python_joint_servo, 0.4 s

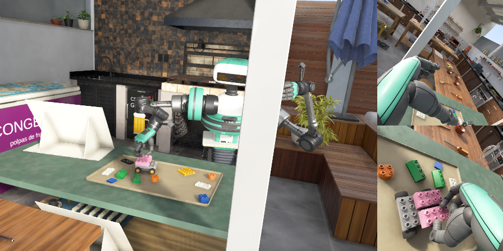R joints -9 84 19 125 50 -84 75, 455 -419 62, -1 0 -100, 74 -67 -1, 16, tips 17 25 107, 17 66 109, 6 45 63, -10 43 57, -22 42 52. L joints 56 45 3 125 84 -68 85, 452 135 431, 9 -98 -16, -99 -8 -8, 96, tips 15 12 123, 21 -106 124, 4 -106 125, -13 -107 122, -28 -104 102. Torso joints 210. Base. Camera 1740 -157 568, -97 -4 -25, -6 100 7
right.servo_j([-0.149, 1.466, 0.332, 2.177, 0.880, -1.470, 1.312])
right.gripper.move(0.016)
right.move_thumb(0.017, 0.025, 0.107)
right.move_index(0.017, 0.066, 0.109)
right.move_middle(0.006, 0.045, 0.063)
right.move_ring(-0.010, 0.043, 0.057)
right.move_little(-0.022, 0.042, 0.052)
left.servo_j([0.978, 0.791, 0.044, 2.184, 1.475, -1.180, 1.483])
left.gripper.move(0.096)
left.move_thumb(0.015, 0.012, 0.123)
left.move_index(0.021, -0.106, 0.124)
left.move_middle(0.004, -0.106, 0.125)
left.move_ring(-0.013, -0.107, 0.122)
left.move_little(-0.028, -0.104, 0.102)
torso.move(0.210)
base.move(0.000, 0.000, 0.000)

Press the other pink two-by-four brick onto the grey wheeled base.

right.servo_j([-0.143, 1.526, 0.299, 2.147, 0.914, -1.411, 1.318])
right.gripper.move(0.001)
right.move_thumb(0.015, 0.029, 0.104)
right.move_index(0.019, 0.057, 0.105)
right.move_ring(-0.010, 0.043, 0.056)
right.move_little(-0.021, 0.042, 0.052)
